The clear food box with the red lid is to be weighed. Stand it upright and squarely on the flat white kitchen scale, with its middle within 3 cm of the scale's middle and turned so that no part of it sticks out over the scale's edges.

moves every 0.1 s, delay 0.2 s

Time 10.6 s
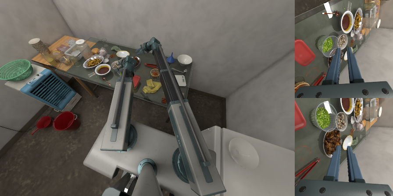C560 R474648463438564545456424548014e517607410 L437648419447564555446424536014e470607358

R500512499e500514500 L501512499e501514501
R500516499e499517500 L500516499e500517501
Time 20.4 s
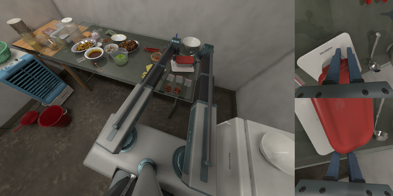C560 R611665444507591541538459583015e598606394 L565665461522591535529459587015e541606416

hold
hold
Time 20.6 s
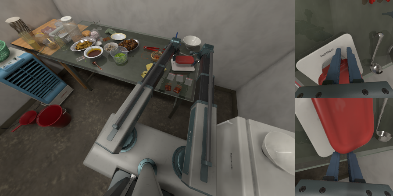C560 R611664444508591542538459583015e598607394 L565665461522591536529459586014e541607416

hold
R495497501502498500540 L504496499501500497540
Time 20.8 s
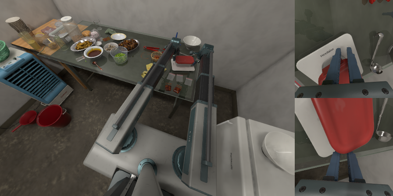C560 R611664444507591542538459583015e598608394 L565665461522591536529459586014e540608416

R503495499504499499540 L497494502503500497540
R510491495506500497540 L489491503506500496540
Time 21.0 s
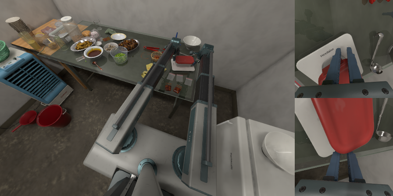C560 R611664444507590542538459583015e598607394 L565665461522591536529459586014e540607416

R516487490509501496540 L481487503509499496540
R515481485513501495540 L479481499514498494540
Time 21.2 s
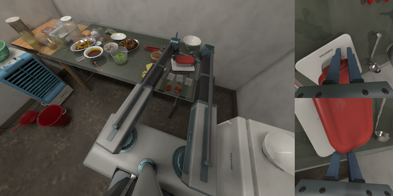C560 R612664443508589545537456581014e598608392 L564664461524589538528456585014e539608415

R512476482517502494540 L479475494517498493540
R507471478518502493540 L479471488518498493537
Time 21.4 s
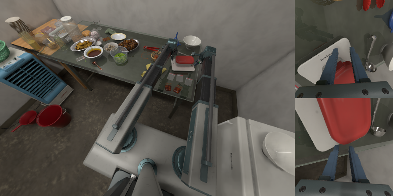C560 R615661441511585551536448578031e599608387 L560661462527585545526449582036e534608412

R504469475519502492527 L480469485519497493500
R502467472519502492500 L480467481519497493500
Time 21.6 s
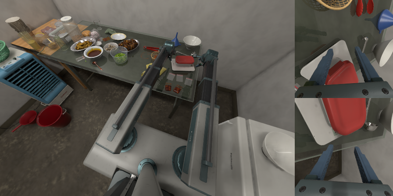C560 R617656437515577562535437570059e599608378 L556656460531577556522437575054e528608405

R500466471518502493500 L480466479518498493500
R499470474515502494500 L483470480514498494500
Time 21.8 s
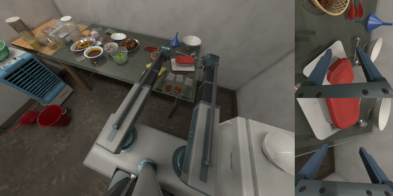C560 R618650432520567571532426560080e596607367 L552650457533567567517426565069e523607395

R499476480511501496500 L487476484511499496500
R499486489506500498500 L493486492506499498500
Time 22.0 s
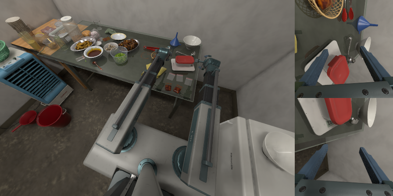C560 R618643426524556579529418550080e593608356 L548643453535556575513418556080e517608385

L497494497
hold
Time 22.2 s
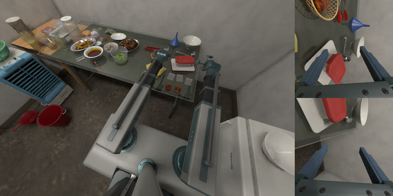C560 R618639422526550582527414544080e591607349 L546639450536550579510414550080e514607378

hold
hold
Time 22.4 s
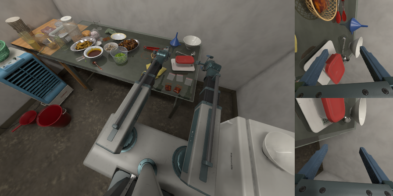C560 R618639422526549583527414543080e591607347 L545639449536549579509414550080e513607377

hold
R499498499
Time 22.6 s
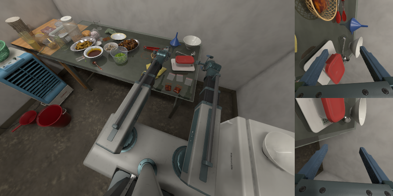C560 R618639422526549583527414543080e591607347 L545639449536549579510414550080e513607377

hold
hold
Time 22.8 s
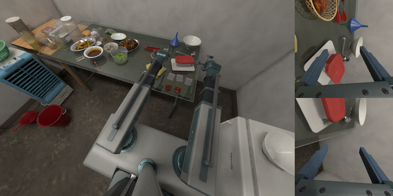C560 R618639422526549583527414543080e591607347 L545639449536549579510414550080e513607377

hold
hold
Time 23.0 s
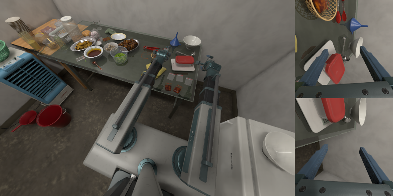C560 R618639422526549583527414543080e591607347 L545639449536550579510414550080e513607377

hold
hold
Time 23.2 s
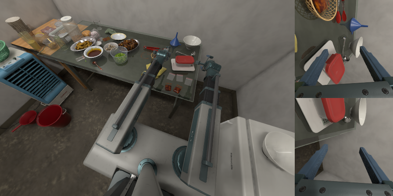C560 R618639422526549583527414543080e591607347 L545639449536550579510414550080e513607377

done
